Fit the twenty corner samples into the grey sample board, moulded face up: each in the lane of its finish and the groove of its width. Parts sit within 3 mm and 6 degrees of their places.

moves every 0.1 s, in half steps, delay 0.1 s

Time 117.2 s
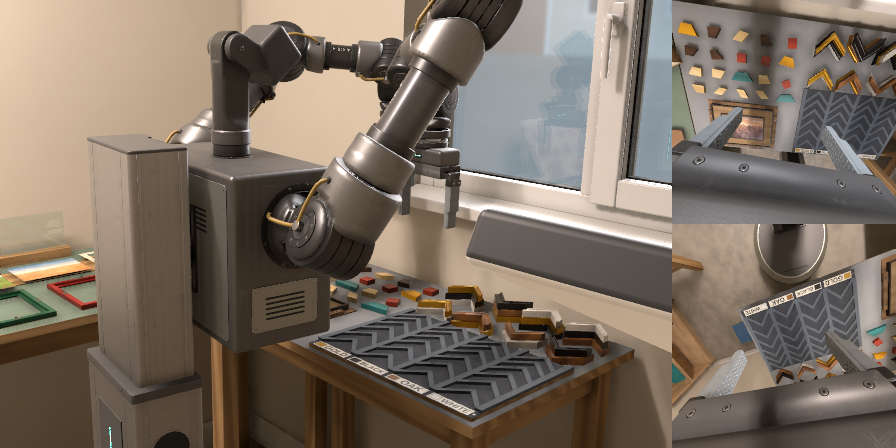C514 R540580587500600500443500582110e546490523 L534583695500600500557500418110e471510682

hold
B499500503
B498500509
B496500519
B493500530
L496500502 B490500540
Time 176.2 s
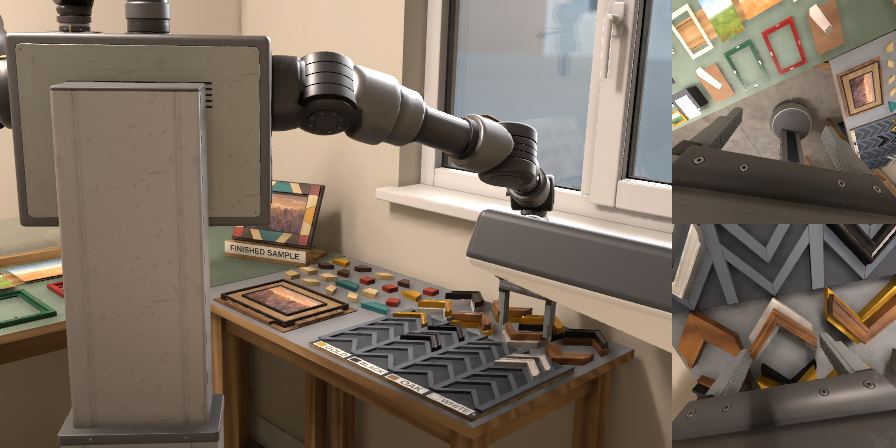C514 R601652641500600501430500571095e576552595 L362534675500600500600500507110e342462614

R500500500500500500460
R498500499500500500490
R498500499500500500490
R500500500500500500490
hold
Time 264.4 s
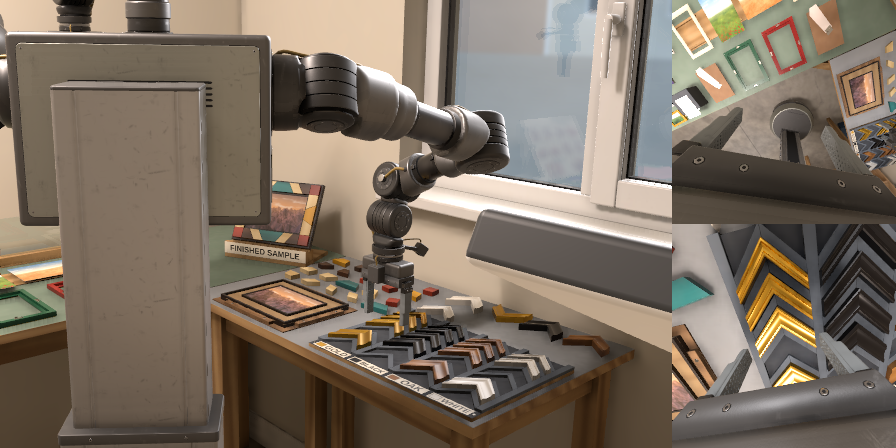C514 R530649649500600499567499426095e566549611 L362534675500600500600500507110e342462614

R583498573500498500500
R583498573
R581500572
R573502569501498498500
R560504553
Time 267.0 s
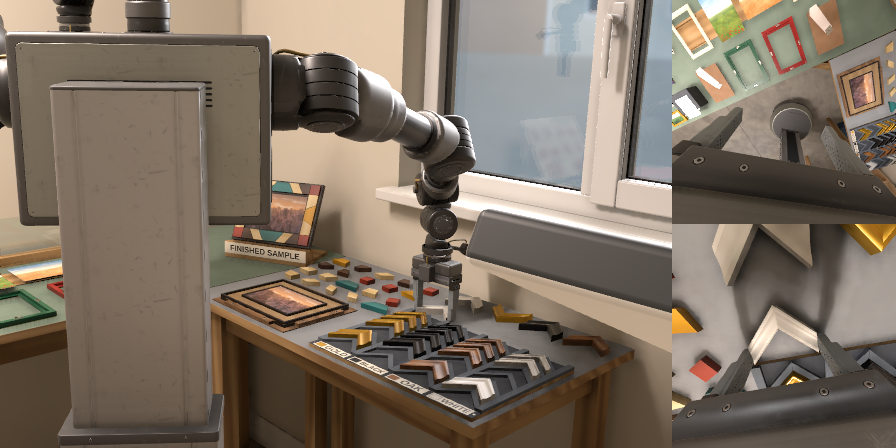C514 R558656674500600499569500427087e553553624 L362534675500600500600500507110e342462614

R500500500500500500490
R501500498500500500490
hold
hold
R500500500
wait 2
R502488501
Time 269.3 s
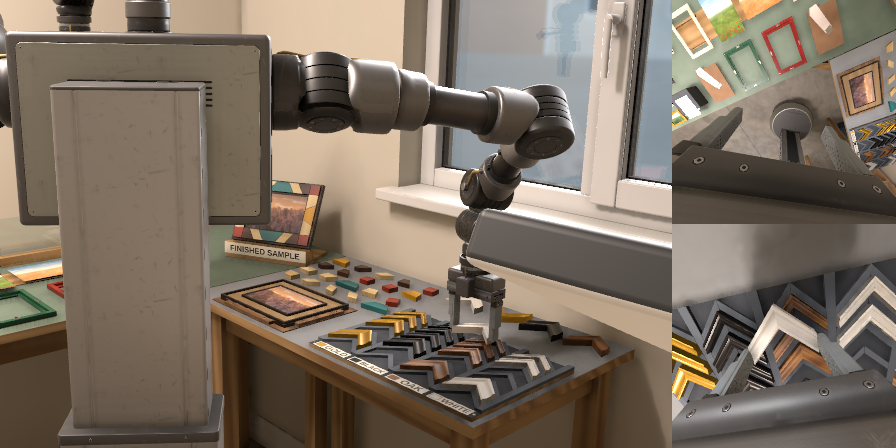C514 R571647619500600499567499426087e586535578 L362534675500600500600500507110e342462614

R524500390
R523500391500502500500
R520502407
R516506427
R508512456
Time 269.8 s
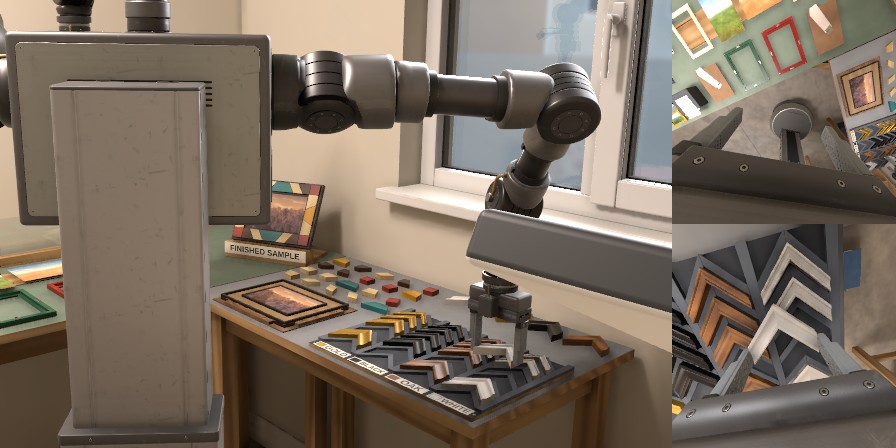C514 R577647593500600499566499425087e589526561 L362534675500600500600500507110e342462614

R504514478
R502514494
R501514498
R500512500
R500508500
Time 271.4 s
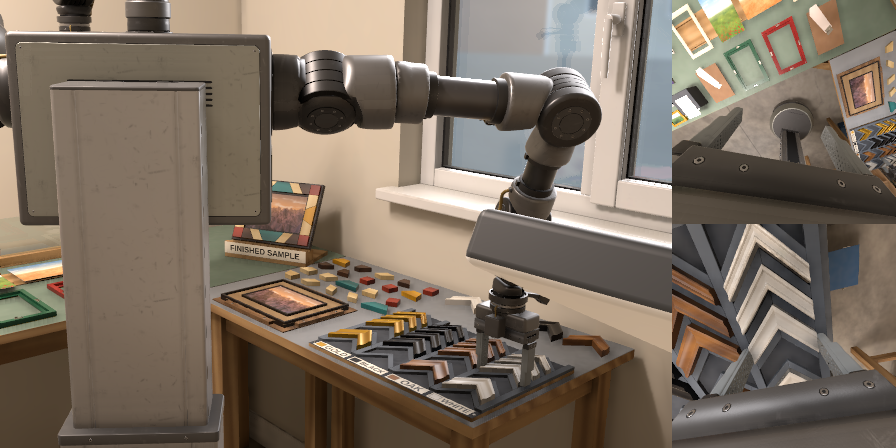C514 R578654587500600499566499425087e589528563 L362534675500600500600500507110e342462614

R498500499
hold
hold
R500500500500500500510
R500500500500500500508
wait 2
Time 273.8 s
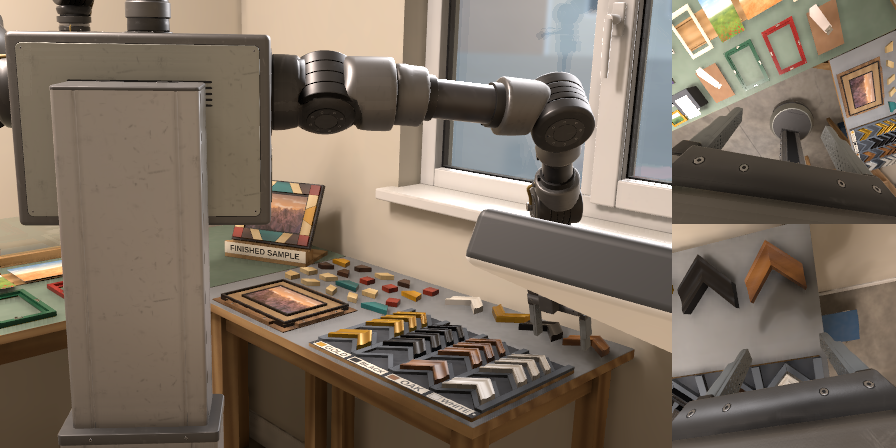C514 R615648617520596519569500428095e588531568 L362534675500600500600500507110e342462614

R554504544510500490500e493526532
R531508529e493518530
R516506515
R506506505
R502504501
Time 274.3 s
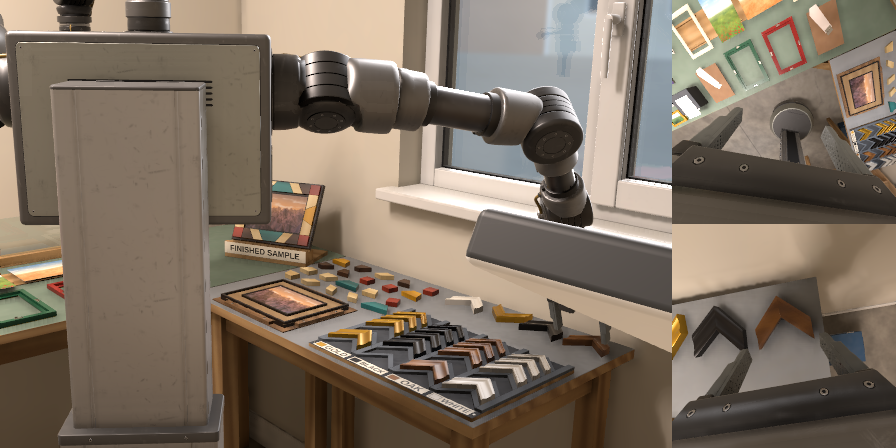C514 R628649627526593526570500429095e586536575 L362534675500600500600500507110e342461614

R502504501
hold
R500500500
hold
hold
hold
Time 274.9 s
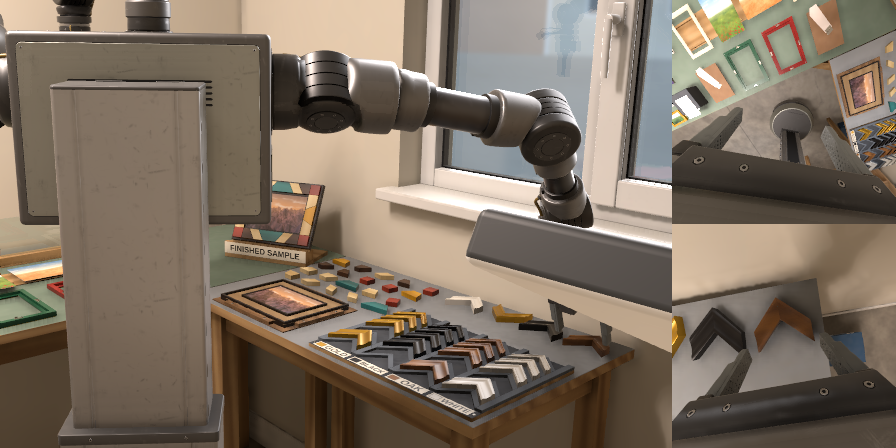C514 R628650627526593526570500429095e586537576 L362534675500600500600500507110e342461615

R507512508
R515524514
R517530518
R515524514
R508512509
hold
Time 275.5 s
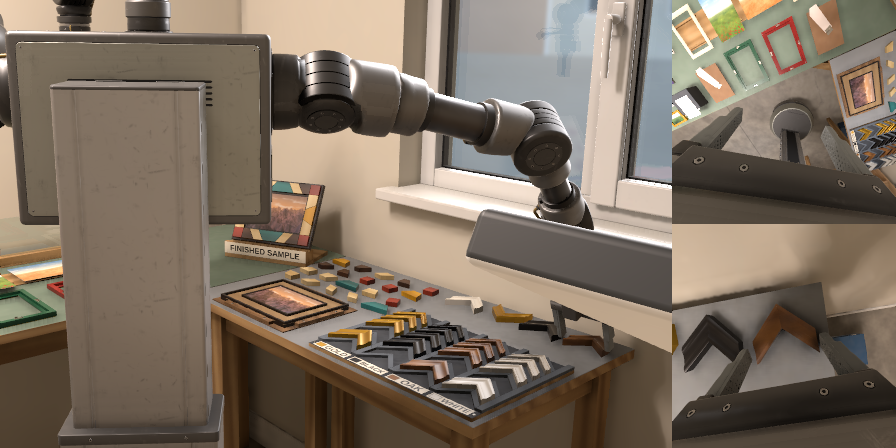C514 R631654630526593526570500429095e584543581 L362534675500600500600500507110e342461614

hold
hold
R500500500
R500502500500498500460
R500500500500498500460
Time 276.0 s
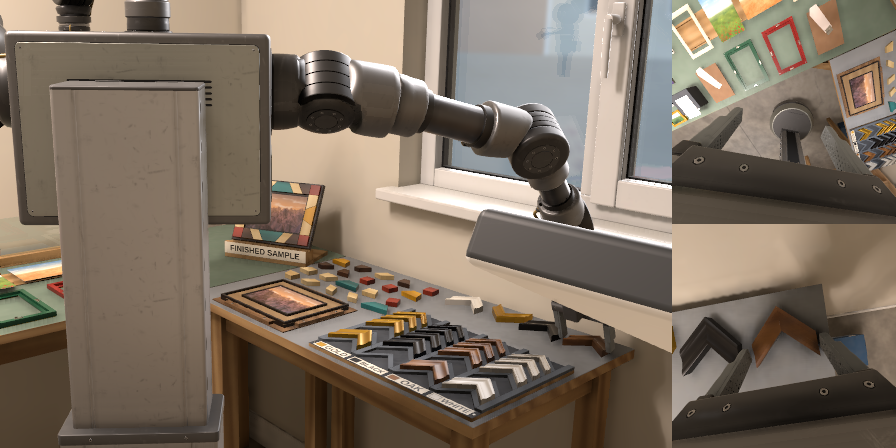C514 R631655631526593526570500429095e583544581 L362534675500600500600500507110e342461615

R498500499500500500460
R500498500500500500460
R500498500500500500490
R500498500500500500490
R500500500500500500490
R500500500
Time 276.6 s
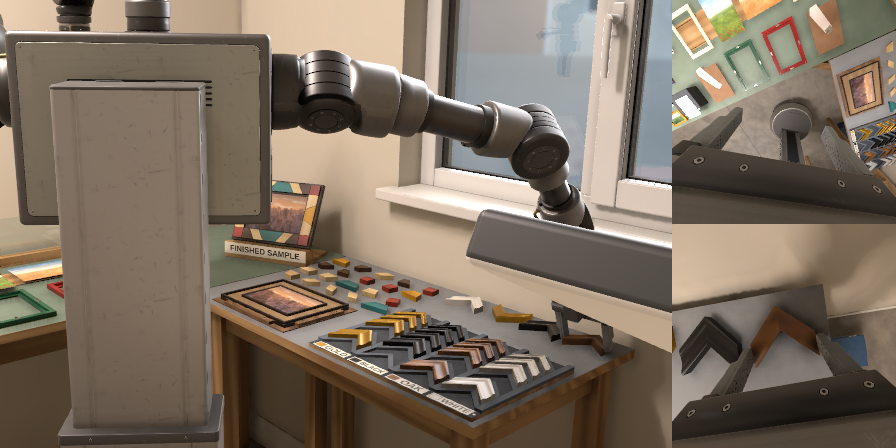C514 R631655631526593526570500429087e583544581 L362534675500600500600500507110e342461615

hold
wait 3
R492488491
R481476483
R462466474500502500500
R444464467
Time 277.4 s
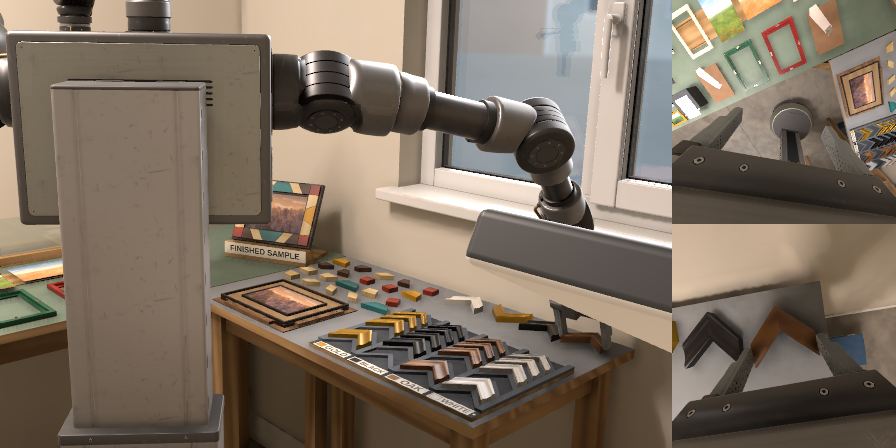C514 R629652629526593526570500429087e584541579 L362534675500600500600500507110e342461615

R422468460
R403476456500502500500
R392486457
R389494461
R391500462499502502500
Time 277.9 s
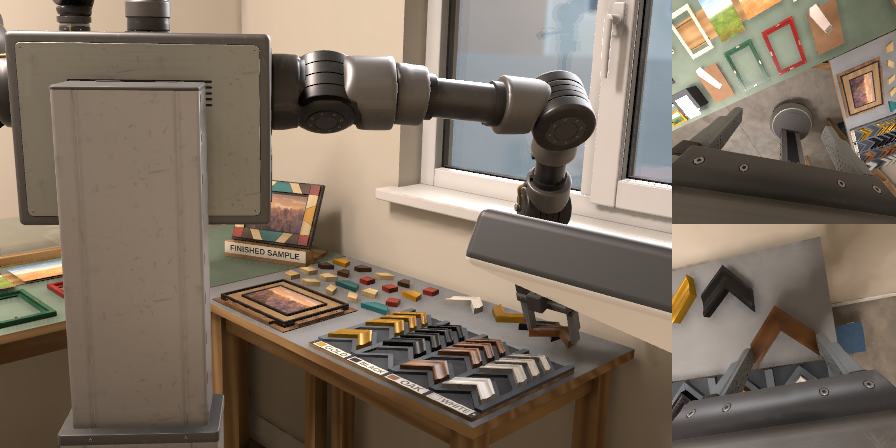C514 R608646619528593526569499428087e588529566 L362534675500600500600500507110e342461615

R391502462
R394500461499502502500
R394500461499502502500
R391500462
R392502463500502500500
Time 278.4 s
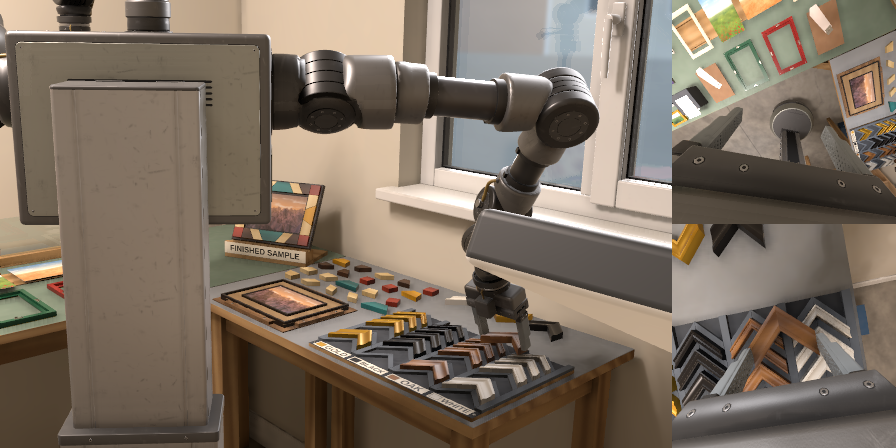C514 R581646609527593524568499427087e589528564 L362534675500600500600500507110e342461615

R394502464500502500500
R397502464500502500500
R411504468500502500500
R431508475
R458512486499502502500e492526527
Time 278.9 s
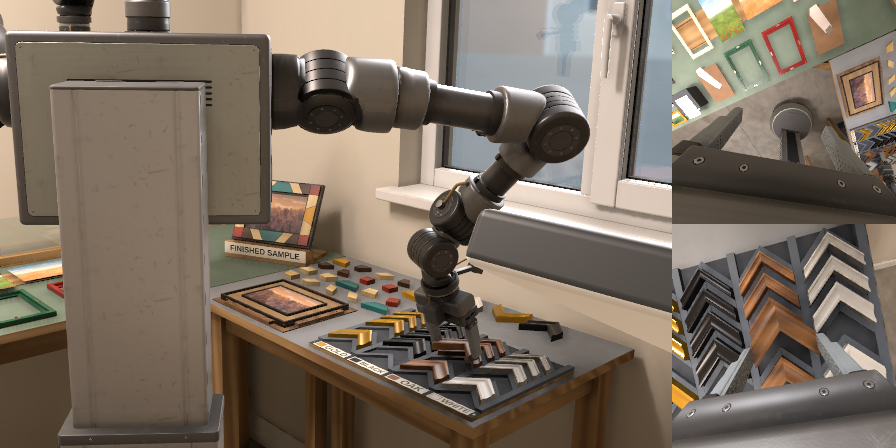C514 R557646600528593524567499425087e587535570 L362534675500600500600500507110e342461615

R478514493e492518524
R493516500
R498514499
R501510498
R500506500
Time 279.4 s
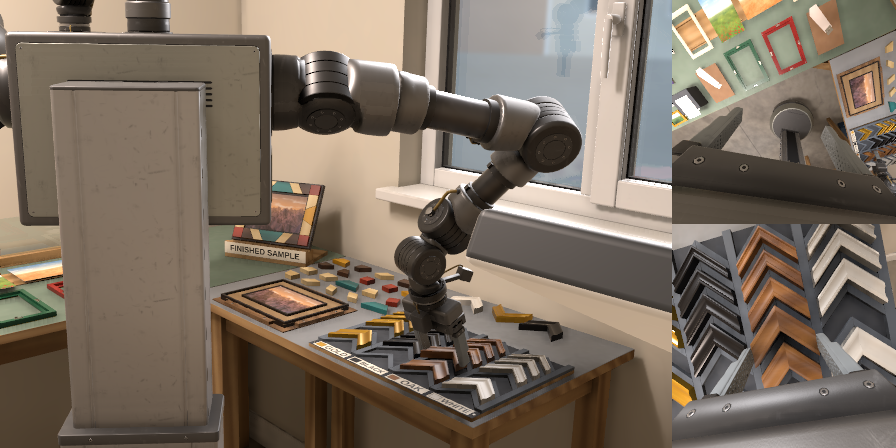C514 R553650599528593523566499425087e586540574 L362534675500600500600500507110e342462614

R500504500
hold
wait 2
R498502499
R498504499
R498508499
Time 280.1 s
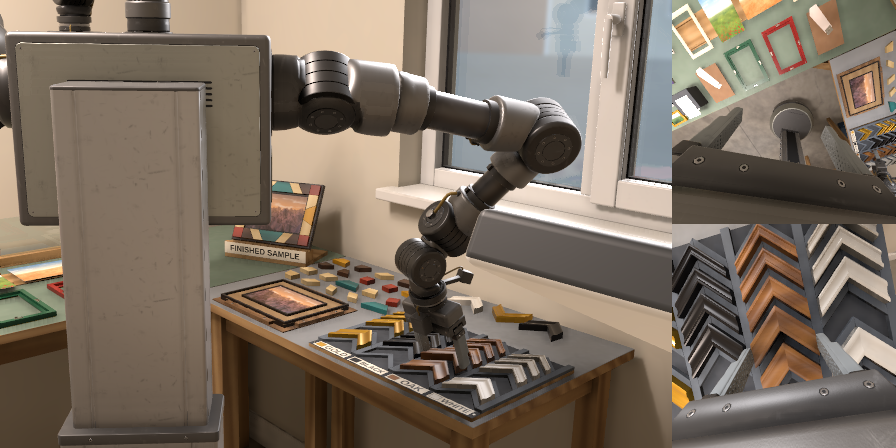C514 R553651599528593523566499425087e586540575 L362534675500600500600500507110e342462614

R500510500
R500510500
R500506500
hold
hold
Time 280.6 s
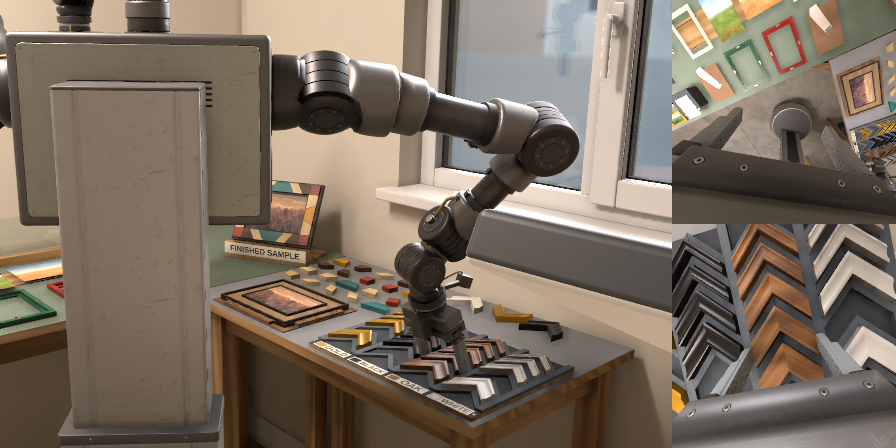C514 R553653599528593523566499425087e585542575 L362534675500600500600500507110e342462614

R500500500
hold
hold
R500500500500498500510
R500500500500498500508
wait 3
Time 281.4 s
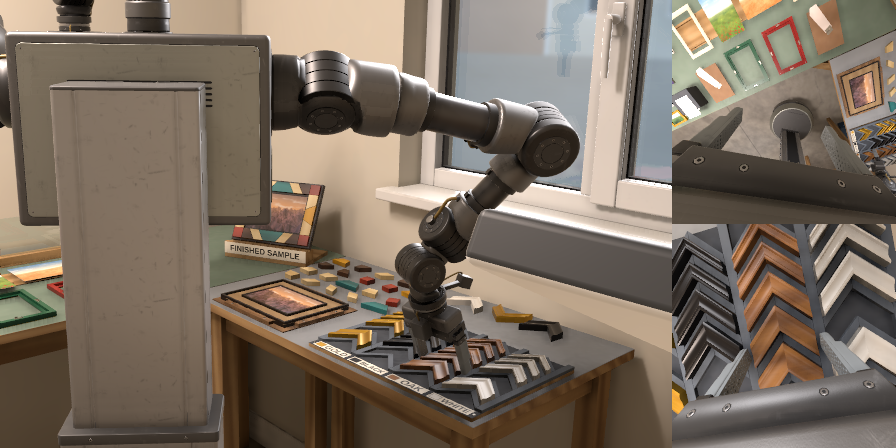C514 R553653599527593524567499425095e585542575 L362534675500600500600500507110e342462614

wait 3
R498492499
R500482500
R505476504
R513476510500502500500
R529482525
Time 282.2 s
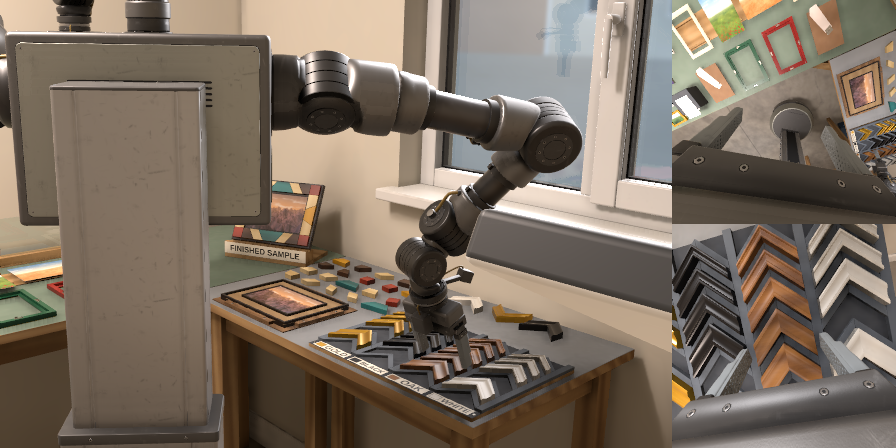C514 R553650599527593524567499425095e586540574 L362534675500600500600500507110e342462614

R550488543500502500500
R571494562501502498500
R584498572501504498500
R590498579500504500500
R590498579500504500500
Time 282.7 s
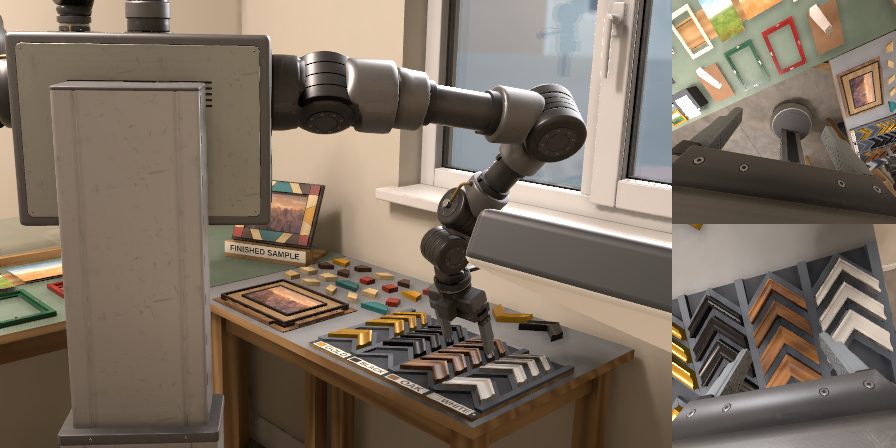C514 R568648612529593523565499424095e587535572 L362534675500600500600500507110e342462614

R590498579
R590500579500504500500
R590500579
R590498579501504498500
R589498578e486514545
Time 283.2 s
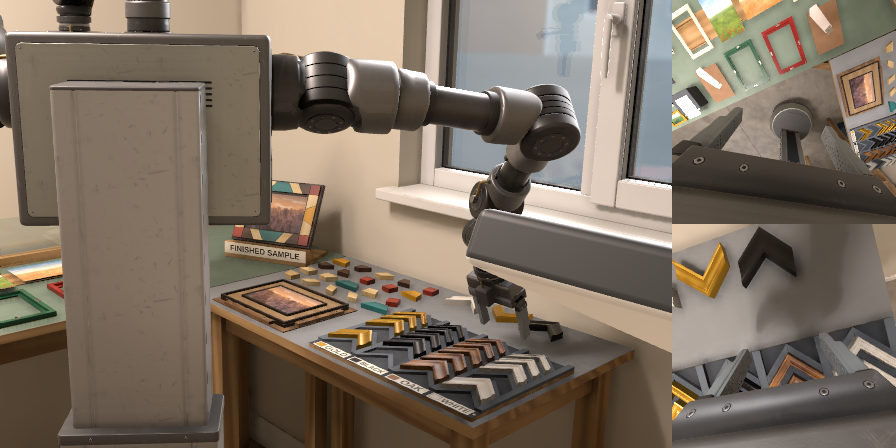C514 R591648632529593522563500422095e586535576 L362534675500600500600500507110e342462614

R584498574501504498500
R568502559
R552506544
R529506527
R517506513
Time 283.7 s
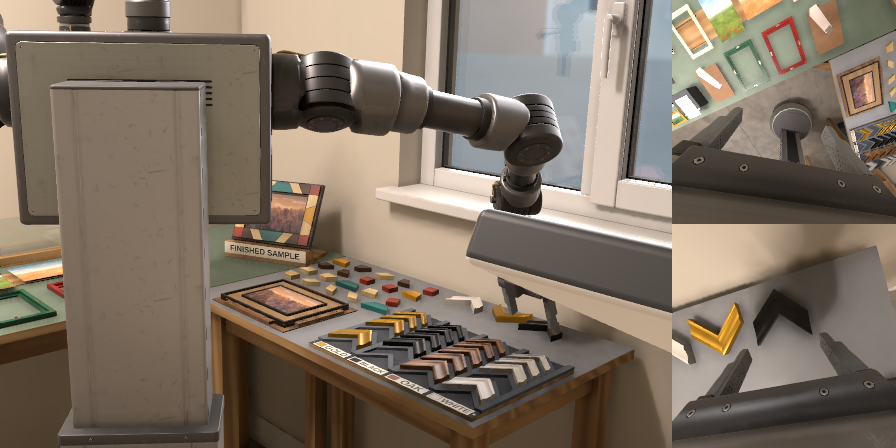C514 R608648647529593522561500421095e582540587 L362535675500600500600500507110e341461615

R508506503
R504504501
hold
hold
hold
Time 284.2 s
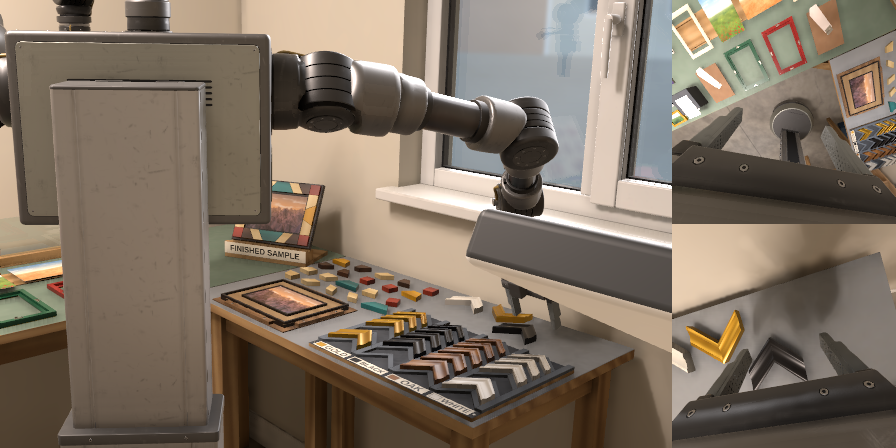C514 R610649649530593522561500421095e581541589 L362534675500600500600500507110e341461615

R494498498498500503500
R485496496494500508500
R468494493487500517500
R456494489479500527500
R451498488478500529500
R457502490481500525500
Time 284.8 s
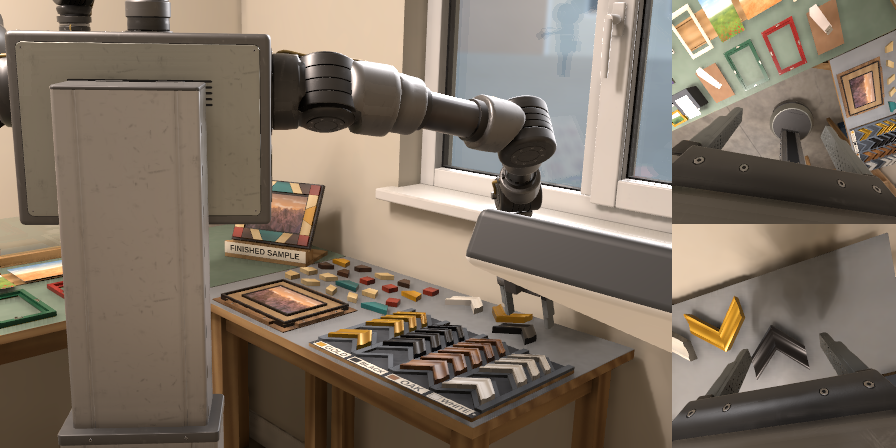C514 R604649647520597515561499421095e580541591 L362534675500600500600500507110e342461615

R472508494487498517500
R488508496
R497506498498500503500
R500504500
hold
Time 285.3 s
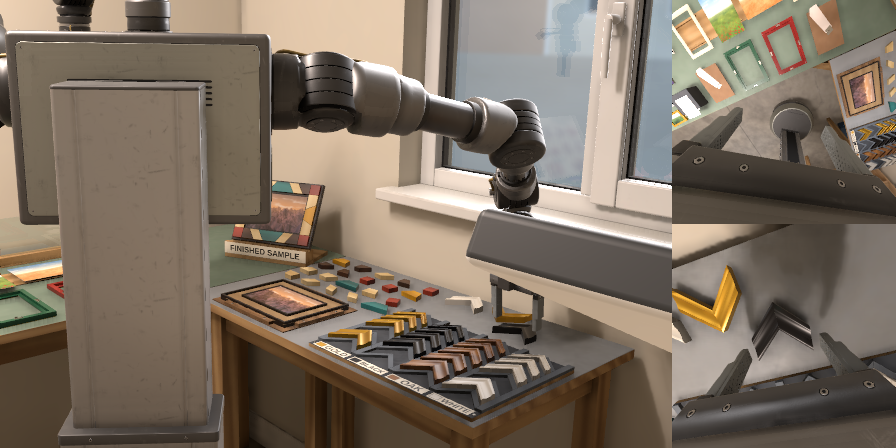C514 R598650646507600505562500421095e578543596 L362534675500600500600500507110e342461615

hold
hold
R497504498
R494508498
R493516500
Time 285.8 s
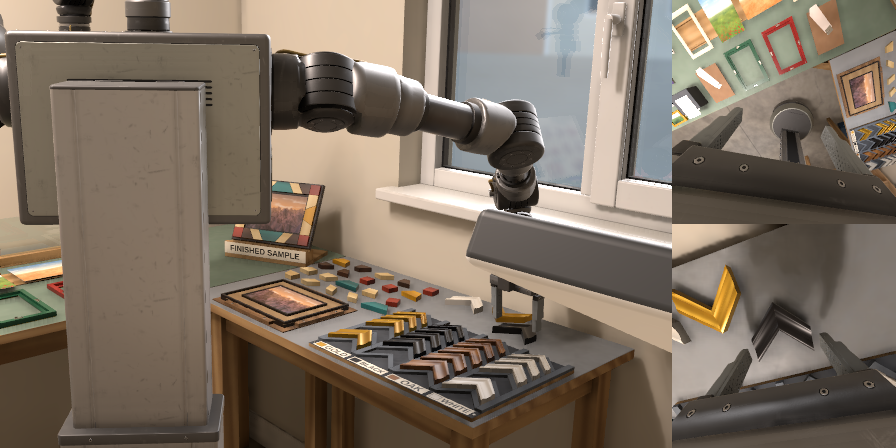C514 R598651646507600505562500421095e577543596 L362534675500600500600500507110e342461615

R494522501
R497524500
R502520501
hold
hold
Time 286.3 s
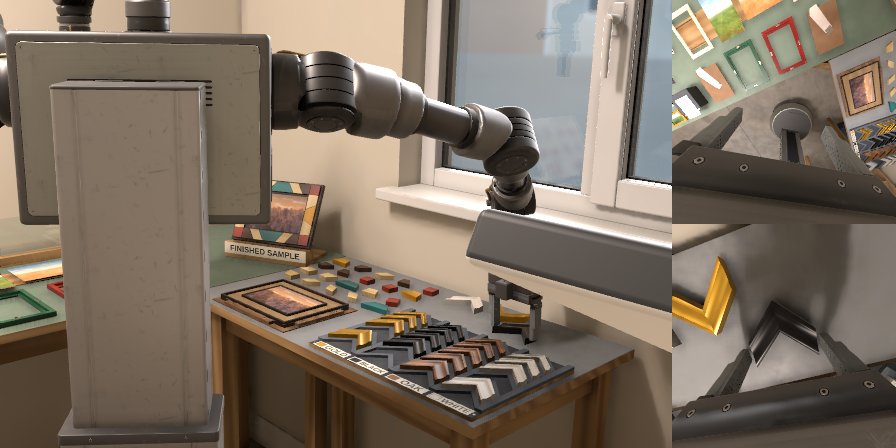C514 R597656646507600505562500421095e576546598 L362534675500600500600500507110e342461615

hold
hold
R499500502
R499500502500500500460
R500500500500500500460
R500500500500500500460
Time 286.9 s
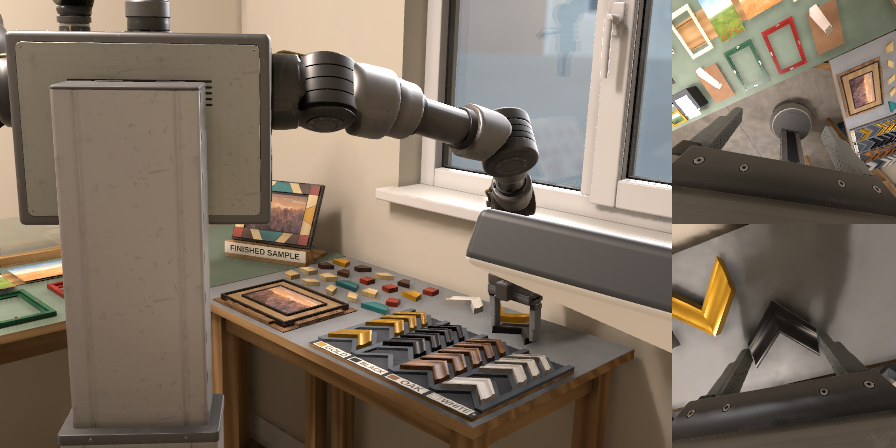C514 R597656646507600505562500421088e575547598 L362534675500600500600500507110e342461615

R500500500500500500490
R498500499500500500490
R498500499500500500490
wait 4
R502488501
R498476499
R486466495
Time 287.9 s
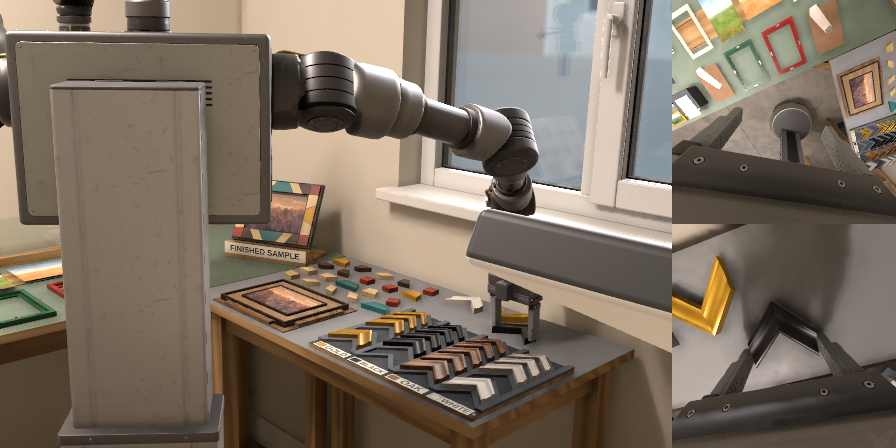C514 R597655646507600505562500421087e576546598 L362534675500600500600500507110e342461615

R468464486500498500500
R443468472
R420476459500498500500
R402486450
R394492447499498502500
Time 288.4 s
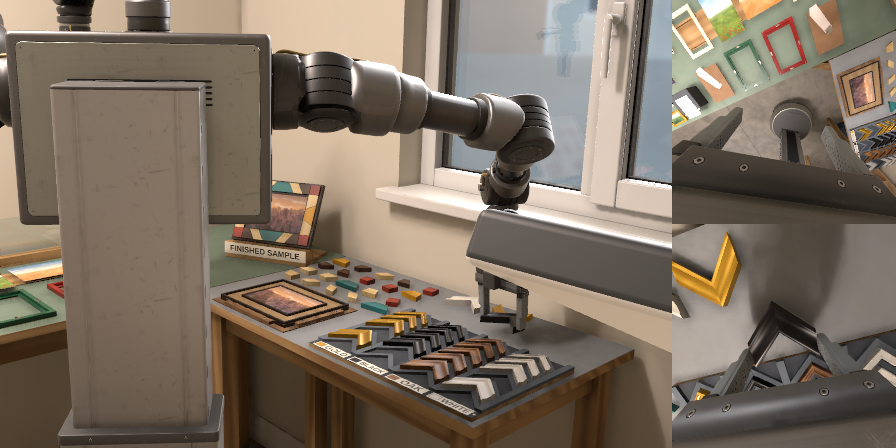C514 R587648641507600505562499422087e581540590 L362534675500600500600500507110e342461615

R391498445499496502500e509488482
R392500447
R390500446
R391500445499498502500
R391500445499496502500
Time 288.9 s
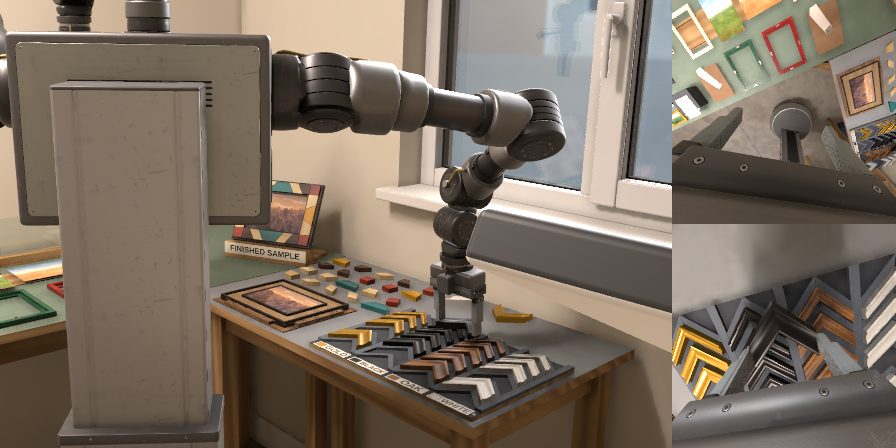C514 R561647628507600505564499423087e583538585 L362534675500600500600500507110e342462614

R391502445
R393500446
R397502447499498502500
R411504455e471530548
R431508465500498500500e472530544
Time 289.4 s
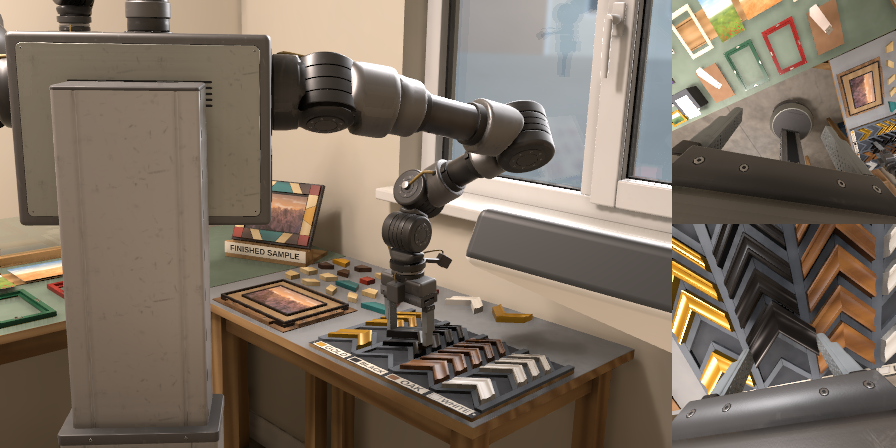C514 R535647614506600505565500424087e579544591 L362534675500600500600500507110e342462614

R457510480500498500500
R479514489
R492516497
R498514499
R500510500
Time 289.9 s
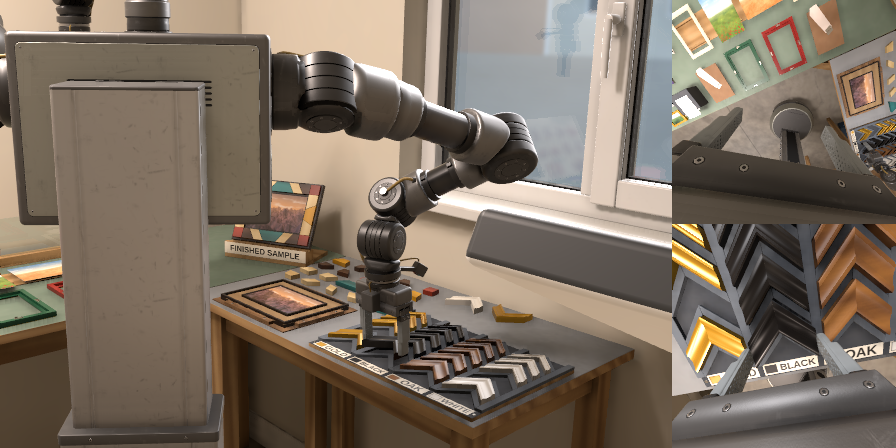C514 R525650609506600505566499425087e575549598 L362534675500600500600500507110e342461614

R500508500
hold
hold
hold
R500500500
R502504501
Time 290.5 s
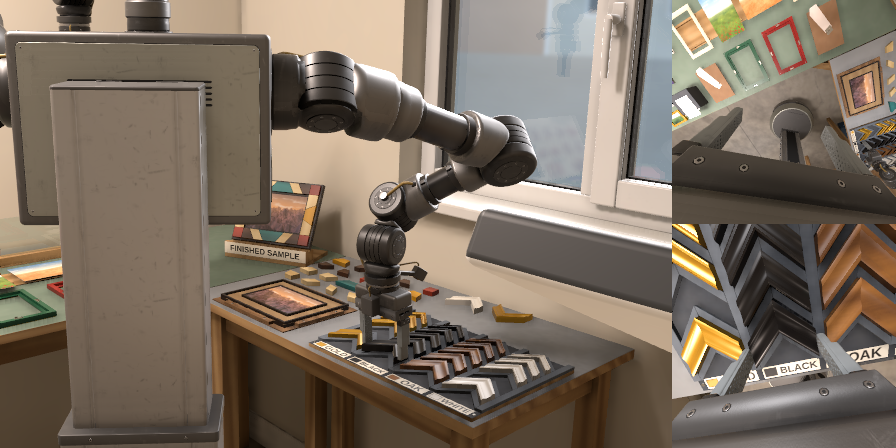C514 R525652609506600505566500425087e574550598 L362534675500600500600500507110e342461614

R502508501500502500500
R502510501
R500510500
R500508500
hold
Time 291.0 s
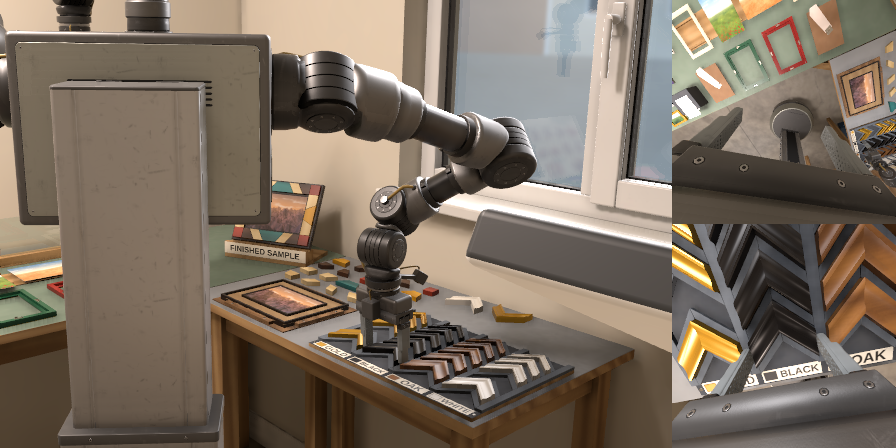C514 R525654609506600505566499425087e574551597 L362534675500600500600500507110e342461614

hold
R500500500500500500510
R500500500500500500508
hold
hold
R498500499
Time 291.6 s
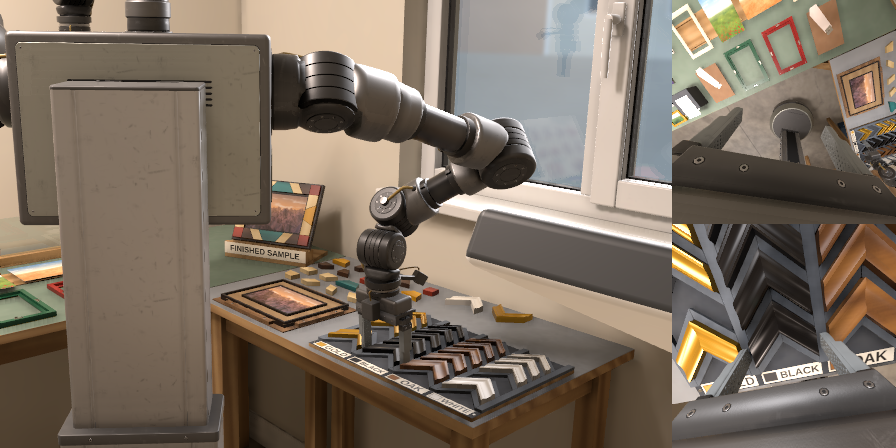C514 R525654609506600505566499425095e574552598 L362534675500600500600500507110e342462614

hold
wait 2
R500490500
R502480501
R505474504500504500500
R511474509499512502500
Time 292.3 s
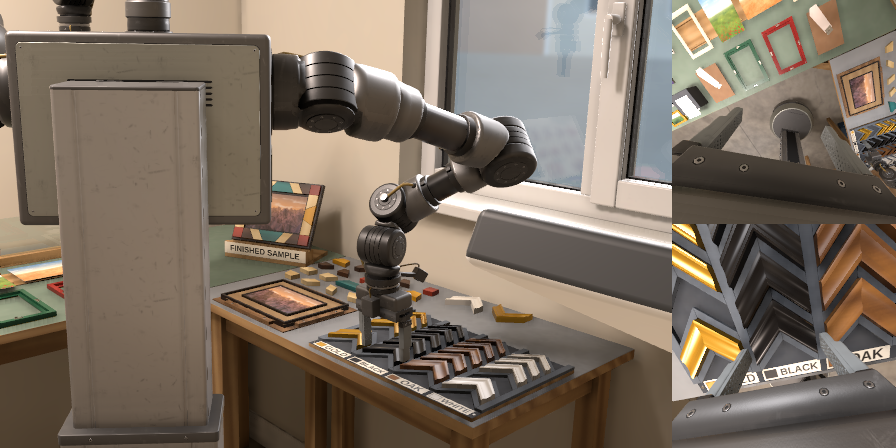C514 R525651609506600505566499424095e574551598 L362534675500600500600500507110e342461614

R527478523496532505500
R547484541497554508500
R566492558497576510500
R577498567497590513500
R584498574498598516500
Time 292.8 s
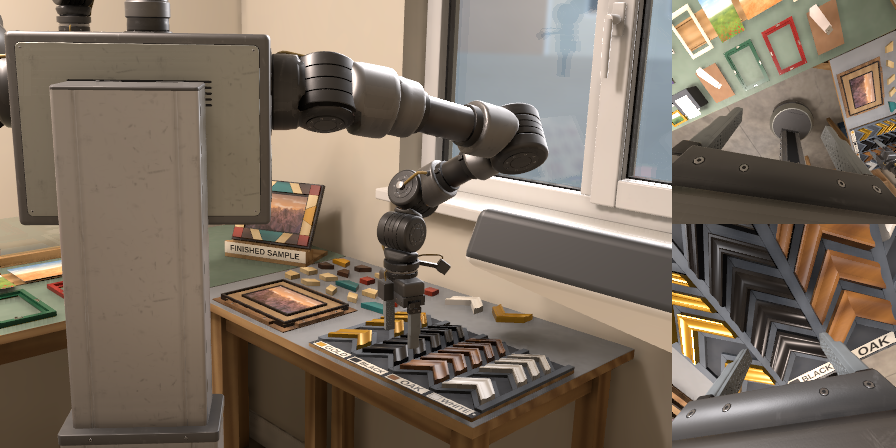C514 R535648618502600501530500404095e578544593 L362534675500600500600500507110e342461614

R584498574501598516500
R584500574502598514500
R587500574505600514500e506488492
R586500576507600513500
R586498576511598511500
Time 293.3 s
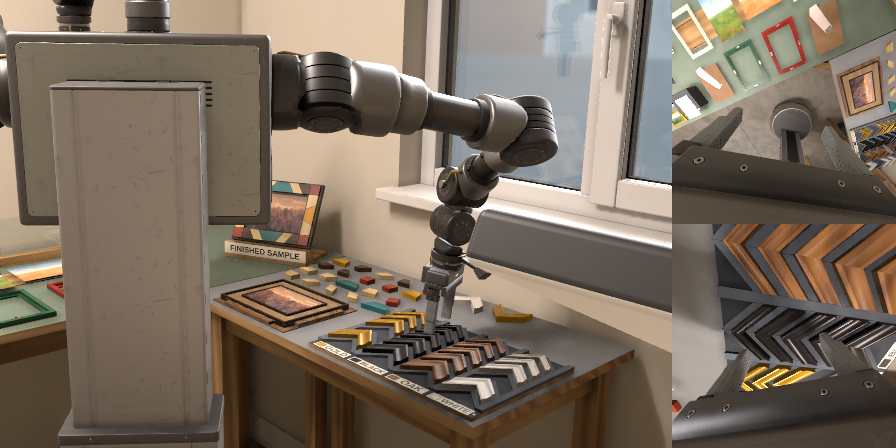C514 R556648637490599505448499415095e581541589 L362534675500600500600500507110e342462614

R585500573513598510500
R587500574514600505500
R584500574515600504500
R583498576516600502500
R584500574516598499500
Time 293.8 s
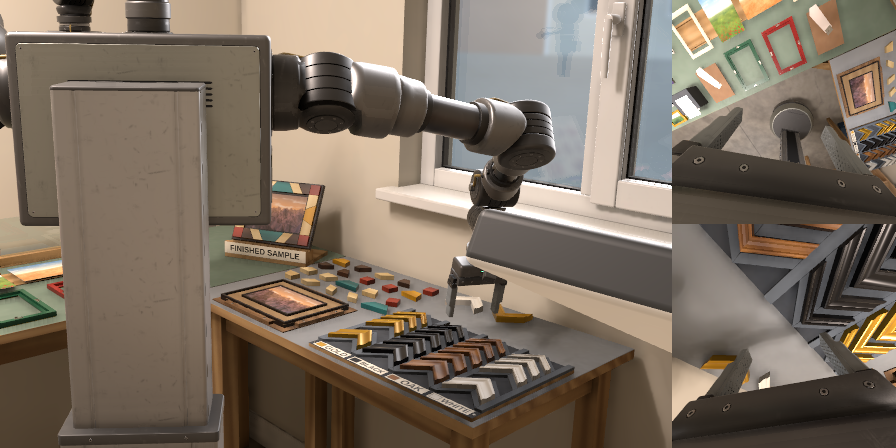C514 R577648655495597523401499483095e581542589 L362534675500600500600500507110e342462614

R584500574515598497500
R579500571515596494500e467528553
R575500567513590493500
R560502556509572492500
R544506541505552494500
